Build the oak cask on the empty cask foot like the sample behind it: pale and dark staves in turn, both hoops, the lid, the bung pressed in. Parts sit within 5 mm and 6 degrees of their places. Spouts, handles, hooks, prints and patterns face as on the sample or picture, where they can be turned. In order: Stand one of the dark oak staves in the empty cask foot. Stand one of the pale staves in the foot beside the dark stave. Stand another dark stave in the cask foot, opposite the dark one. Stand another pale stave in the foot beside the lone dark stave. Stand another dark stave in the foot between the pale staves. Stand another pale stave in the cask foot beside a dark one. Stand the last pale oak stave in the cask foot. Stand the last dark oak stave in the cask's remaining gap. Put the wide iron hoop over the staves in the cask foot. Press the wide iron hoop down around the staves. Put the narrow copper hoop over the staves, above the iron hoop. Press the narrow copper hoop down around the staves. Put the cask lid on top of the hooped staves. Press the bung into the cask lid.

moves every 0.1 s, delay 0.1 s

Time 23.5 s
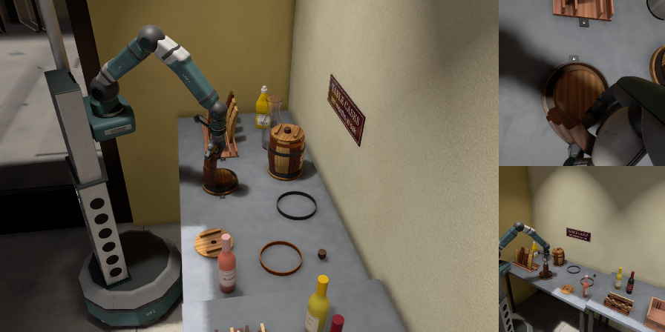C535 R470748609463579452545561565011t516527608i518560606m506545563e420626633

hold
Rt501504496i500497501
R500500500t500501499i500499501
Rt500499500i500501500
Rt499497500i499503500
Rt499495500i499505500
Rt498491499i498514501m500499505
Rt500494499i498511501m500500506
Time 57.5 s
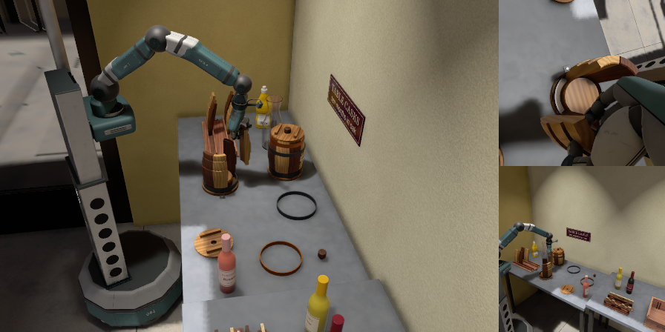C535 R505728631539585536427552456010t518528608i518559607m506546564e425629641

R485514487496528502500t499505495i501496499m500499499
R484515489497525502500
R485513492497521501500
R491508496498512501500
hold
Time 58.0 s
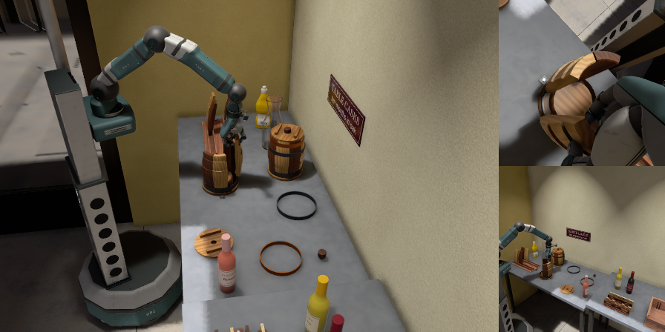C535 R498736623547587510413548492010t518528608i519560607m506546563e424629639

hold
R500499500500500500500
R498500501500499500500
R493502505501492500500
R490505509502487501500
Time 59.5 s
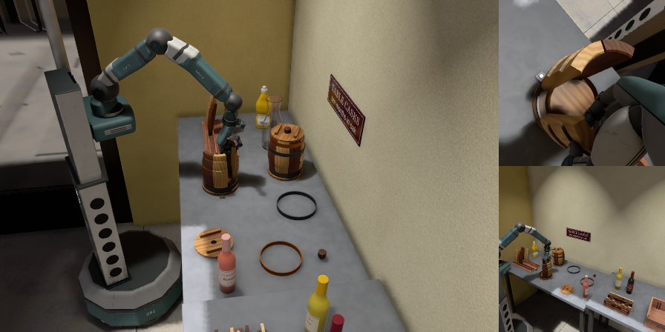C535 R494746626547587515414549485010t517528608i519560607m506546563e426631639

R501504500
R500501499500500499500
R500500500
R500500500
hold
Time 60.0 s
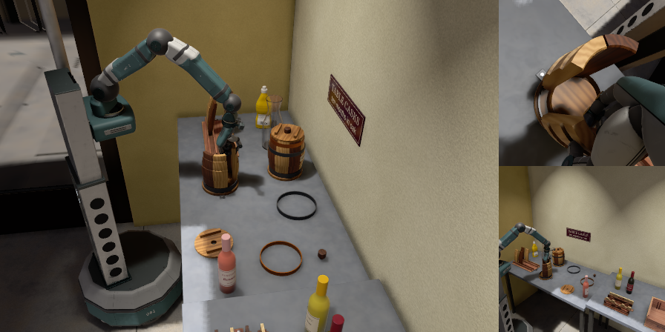C535 R494748626548586513414550486010t517528608i519560607m506546563e426631639

Rt499505496i500496500
Rt500502498i500498500
Rt500499500i501500500
Rt500497500i500502500
Rt500496500i500505500
Rt499490499i498515500m500499503
Rt498490499i498513500m500498507
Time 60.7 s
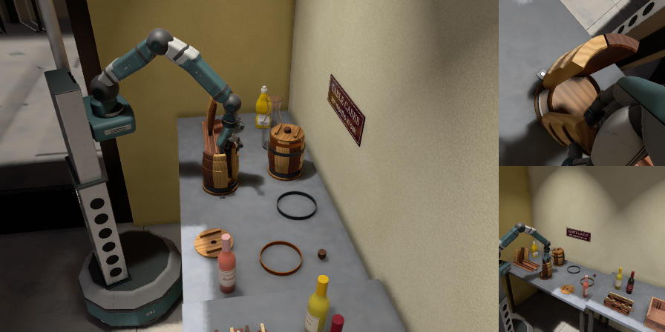C535 R495748626549586513415550486013t517525608i519562607m506545563e426631639

Rt499496499m500498508
Rt500501499m500499507
R499499500m500500505
R497499500
R497495499
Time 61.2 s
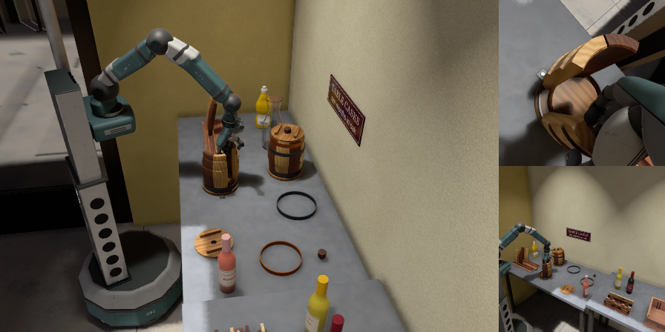C535 R494748626549586513415550486025t516519607i517575607m506543572e426631639

R497489499
R498481500
R498476500
R499472500
R500469500i499502501
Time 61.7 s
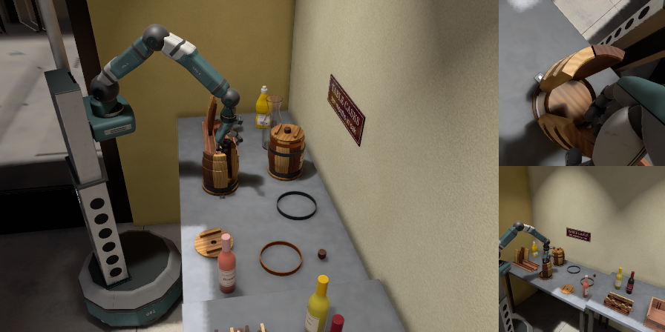C535 R493741626549586513415550486025t516519607i517575607m506543574e422627640

R499473506500495500500t499493504i499508506
R496481515501486499500i499507506
R494488524502478498500t499494504i499505504
R493492529502474498500t499497503
R492495531502472499500
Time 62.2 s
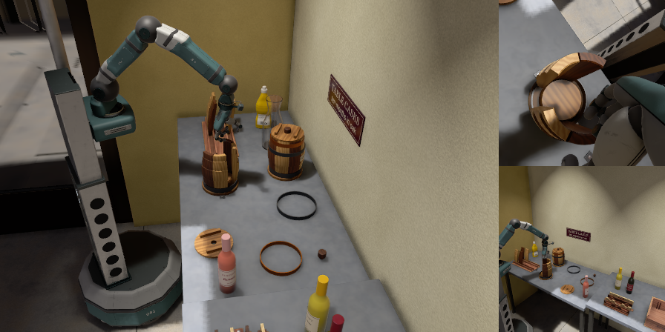C535 R492729632547585523419552472035t515513611i515582613m506543574e416620643

R493497531502471499500t500499501
R493498531502470499500
R493499532502470499500
R493500532502471499500
R494500532502471499500
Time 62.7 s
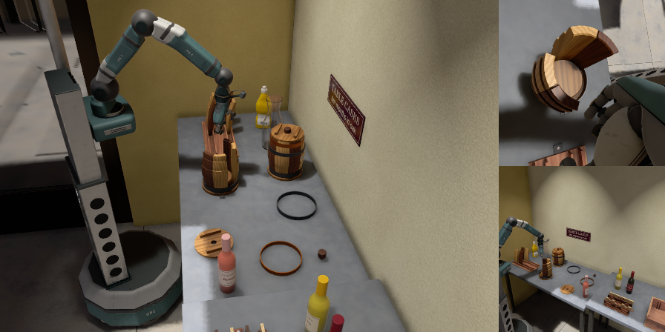C535 R487727650530583548445556438036t515511613i515582613m506543574e412616649

R494500533502470499500
R495500533502470498500
R495501533502471499500
R494501533502471499500
R494501534502471499500
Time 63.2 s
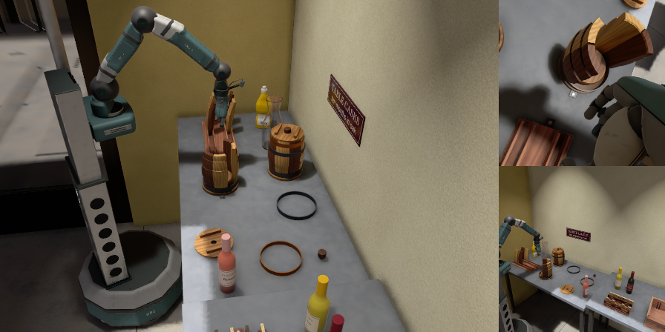C535 R483727668502580559486559421037t515511613i515582613m506543574e411615655

R494501535502471499500
R495501535501471499500
R495501535501470499500
R495500535501470499500
R494500535501471499500
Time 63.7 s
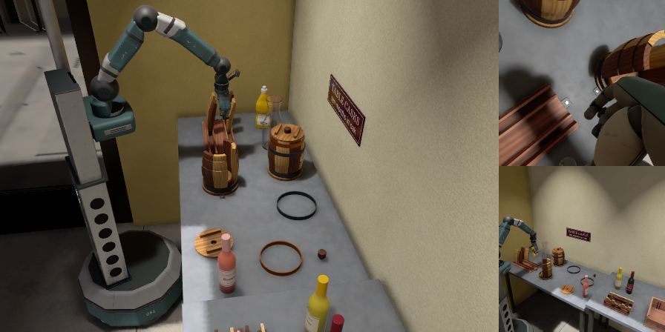C535 R478728686472579554529561426037t515511613i515582613m506543574e411616663

R494501536501471499500
R494501536501471499500
R493501536501471499500
R493501536501471499500
R493501536501471499500
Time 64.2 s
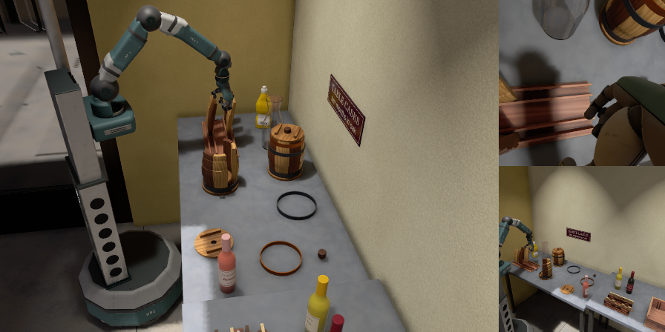C535 R474728704449579534563562453037t515511613i515582613m506543574e412619671

R493500537501471499500
R493501537501471499500
R492501537501471499500
R492501535501473499500
R493500531501476499500
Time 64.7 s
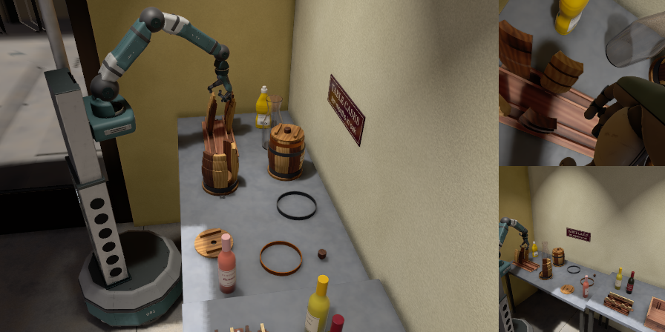C535 R469729723439579504579561493037t515511613i515582613m506543574e412623681

R495501521500484499500
R498500509500493500500
hold
hold
R500502499
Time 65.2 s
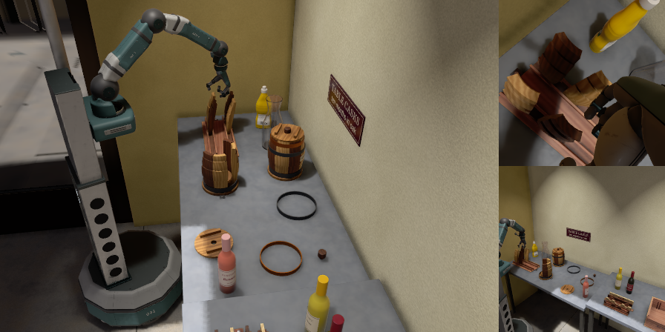C535 R467729731440580490578561513037t515511613i515582613m506543574e412626686

R500510500
R500520499
R500528499
R500531500
R498530500
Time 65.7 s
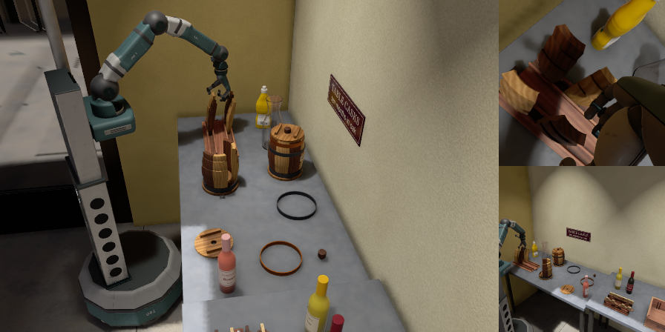C535 R467736731440580490578561513037t515511613i515582613m506543574e414629688

R497526499t501506494i501494494
R496522499t502512494i502488495
R496519499t502511495i502489496
R495512500t501510498i501491499
R494504499t501509499i501487499
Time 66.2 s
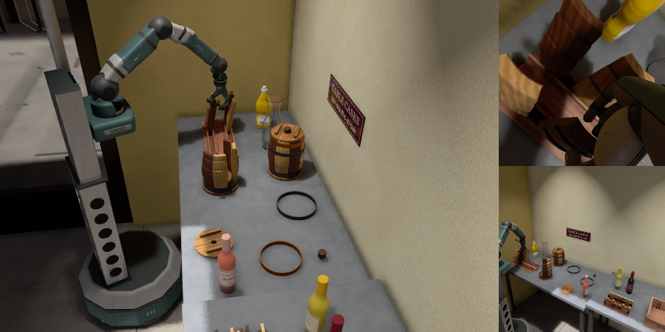C535 R466749731440580490578561513022t517521607i517572608m506543574e418634690

R493500499t500503500i500494500
R493500499t499497499i500501499m500500499
R494501499t499497499i500503499m500500497
R495501499t500498499m500500497
R496500499t501505499i501494499m500500497
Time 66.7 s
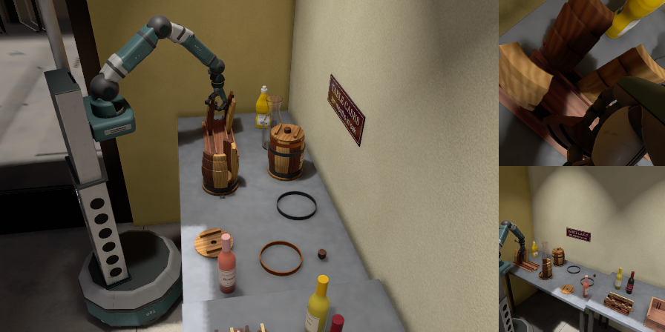C535 R463750730440580490579560513017t516522606i517566607m506544573e417633690

Rt501506499i501494499m500500497
R499499500t500501501i500496501m500500504
Ri499501501
Rt500502499i500501500m500500503
Rt501505498i501498498m500500497
